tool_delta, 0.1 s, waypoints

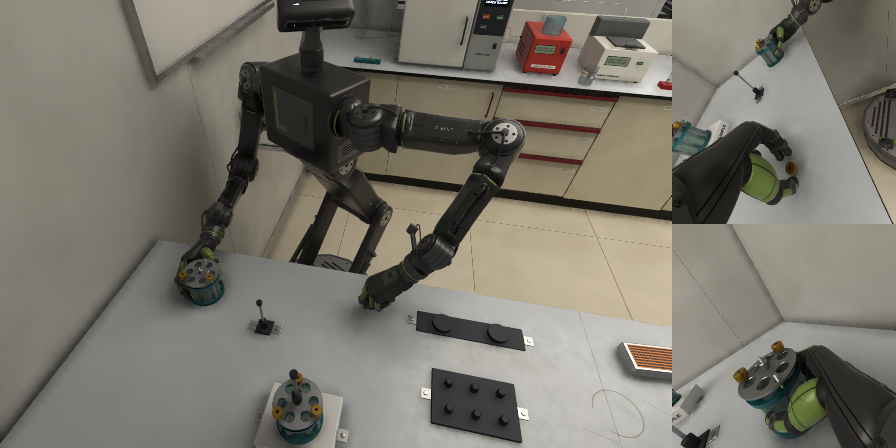R -334 787 600, 44 36 -82, -85 -13 -51, 72, tips 15 10 125, 20 103 125, 4 91 126, -13 93 122, -27 93 108. L 122 798 556, 0 100 -1, 99 0 13, 30, tips 15 -24 125, 24 -69 125, 7 -70 125, -10 -40 66, -21 -39 59. Base. Camera 824, 1 69 73, 100 -1 0

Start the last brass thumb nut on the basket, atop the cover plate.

R500500500500499499485t500525497i502488503m500491499r500497500l500500500 L500500503500501500499t500499499i500500500m500500500r500500499l500500499 B500500500
